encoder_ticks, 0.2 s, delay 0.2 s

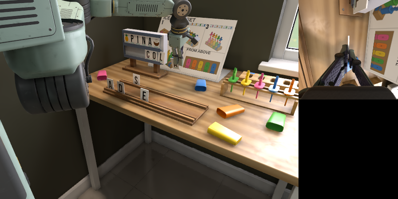R joints -64 107 94 91 91 77 47, 812 218 120, 27 20 -94, 93 22 31, 2. Torso joints 605. Camera 123 -398 426, 56 68 -48, 76 -65 -2
1315,3266,3116,3087,3079,2924,2586,2,605

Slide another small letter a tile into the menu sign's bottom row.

1509,3260,3199,2727,3000,3136,2793,0,605
